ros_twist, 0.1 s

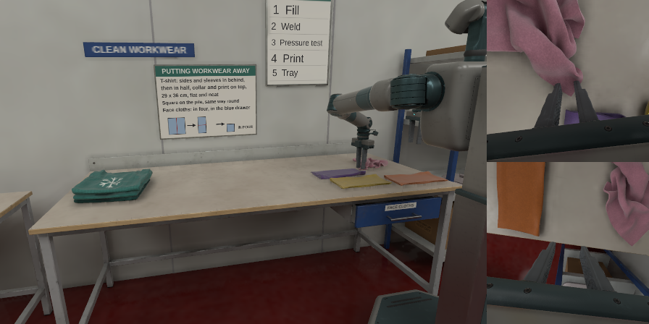R 576 -265 972, 0 0 -100, 100 1 0, 49. L 676 -4 816, 0 0 -100, -97 -23 0, 25. Base. Camera -856 1016 1285, 95 -19 -24, -20 -98 -2

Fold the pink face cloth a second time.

right_twist: {linear: {x: 0.000, y: 0.000, z: 0.000}, angular: {x: 0.00, y: 0.00, z: 0.00}}
right_gripper: {position: 0.049}
left_twist: {linear: {x: 0.000, y: 0.000, z: -0.012}, angular: {x: 0.00, y: 0.00, z: 0.00}}
left_gripper: {position: 0.025}
cmd_vel: {linear: {x: 0.000, y: 0.000}, angular: {z: 0.00}}
